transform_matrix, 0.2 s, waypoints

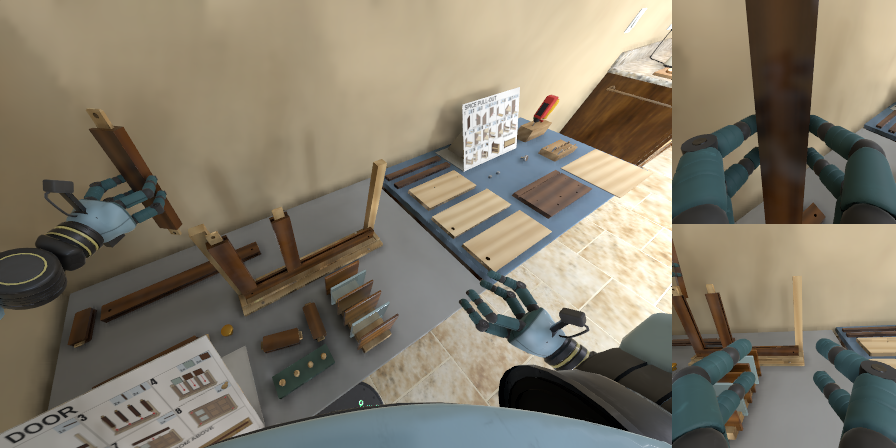R 271 -340 1020, 89 44 -9, 44 -90 -7, 60, tips 19 -38 131, 19 38 131, -19 38 131, -19 -38 131. L 543 328 1159, 96 -26 -11, -27 -96 -4, 37, tips 19 26 130, 19 -27 131, -19 -27 131, -19 27 131. Base. Camera 128 -12 1467, 63 -10 -77, -16 -99 0
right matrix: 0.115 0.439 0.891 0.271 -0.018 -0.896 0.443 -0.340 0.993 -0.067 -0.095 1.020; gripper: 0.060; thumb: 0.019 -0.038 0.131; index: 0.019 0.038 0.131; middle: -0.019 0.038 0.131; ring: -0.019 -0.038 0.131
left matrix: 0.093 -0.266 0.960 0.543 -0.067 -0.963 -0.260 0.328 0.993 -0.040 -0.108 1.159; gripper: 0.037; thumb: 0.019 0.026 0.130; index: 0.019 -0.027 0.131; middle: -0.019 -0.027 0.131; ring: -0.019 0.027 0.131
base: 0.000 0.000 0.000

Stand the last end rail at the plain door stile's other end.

right matrix: 0.110 0.435 0.894 0.271 -0.020 -0.898 0.439 -0.337 0.994 -0.066 -0.091 1.021; thumb: 0.019 -0.039 0.131; middle: -0.019 0.039 0.131; ring: -0.019 -0.039 0.131
left matrix: 0.093 -0.266 0.959 0.543 -0.068 -0.963 -0.261 0.331 0.993 -0.041 -0.108 1.158; gripper: 0.022; thumb: 0.019 -0.001 0.119; index: 0.019 0.015 0.109; middle: -0.019 0.014 0.110; ring: -0.019 -0.013 0.110
base: 0.000 -0.013 -0.019
